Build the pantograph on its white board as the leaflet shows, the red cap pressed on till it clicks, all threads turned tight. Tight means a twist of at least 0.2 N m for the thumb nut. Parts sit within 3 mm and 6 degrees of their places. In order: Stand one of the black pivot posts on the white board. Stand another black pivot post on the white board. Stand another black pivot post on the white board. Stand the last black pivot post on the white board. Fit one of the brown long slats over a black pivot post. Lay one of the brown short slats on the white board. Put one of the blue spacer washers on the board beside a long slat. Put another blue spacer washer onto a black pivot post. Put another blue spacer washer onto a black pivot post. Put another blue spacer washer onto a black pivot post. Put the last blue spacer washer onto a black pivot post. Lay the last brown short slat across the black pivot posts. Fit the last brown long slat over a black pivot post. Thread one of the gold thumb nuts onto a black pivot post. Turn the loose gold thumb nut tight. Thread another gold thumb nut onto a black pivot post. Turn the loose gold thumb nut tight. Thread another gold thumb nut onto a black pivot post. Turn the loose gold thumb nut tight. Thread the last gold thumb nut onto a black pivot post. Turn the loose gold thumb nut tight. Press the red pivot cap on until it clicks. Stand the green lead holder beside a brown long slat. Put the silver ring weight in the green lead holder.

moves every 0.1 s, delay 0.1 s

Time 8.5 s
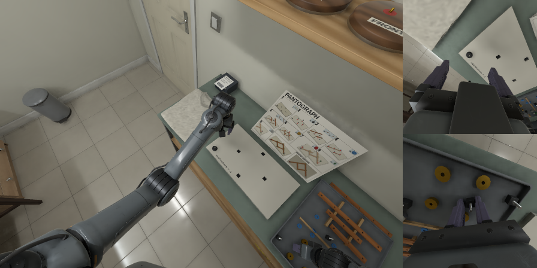C565 R609714207500600500407500537027e597617139 L519670336500600500598500478094e465632265

hold
hold
hold
hold
R500500500500500500492
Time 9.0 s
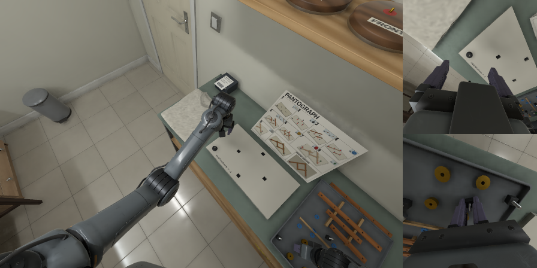C565 R609714207500600500407500537018e597617139 L519670336500600500598500478094e465632265

hold
R500500500500500500492
hold
hold
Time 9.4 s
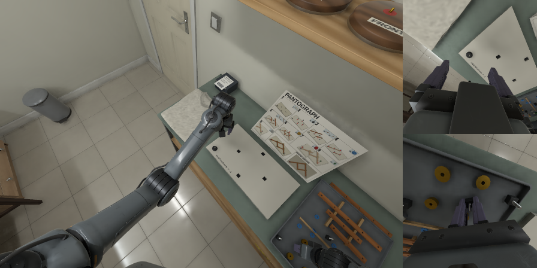C565 R609714207500600500407500537017e597617139 L519670336500600500597500478094e465632265

R500490500 L490501495502500500500
R500479501500499500500 L479503490504500499500
R498469501500496500500 L467506484506500499500
R496464507500492500500e523479504 L460506481507500499500
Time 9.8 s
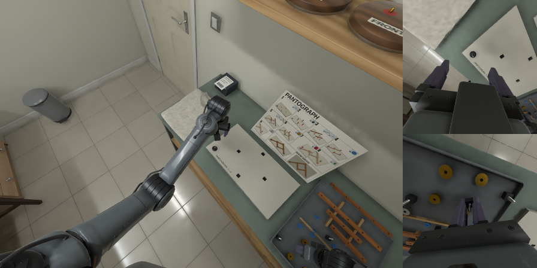C565 R609708207500600500407500536017e598615138 L513671333501600504598500478094e461636262

R490470523500489500500e544472522 L456506480508500499500
R484479537500489501500e555472543 L456506480508500498500
R481489539500491501500e550477552 L459505482508500498500
R482496536500492501500e537486552 L462505483507500499500
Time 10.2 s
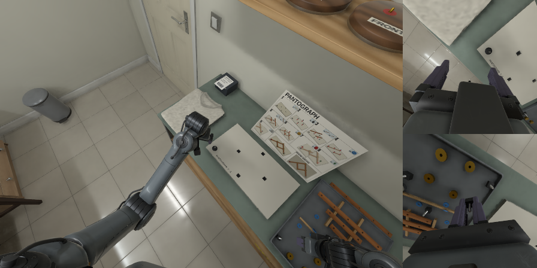C565 R604696219500600500402500521017e614605147 L494673324504598517598500478094e444648247

R484499534500492501500e519504544 L464505483506500500500
R485500535500492500500 L464505484506500499500
R483500535500492500500 L464505484507500499500
R482500536500492500500 L463505482507500499500
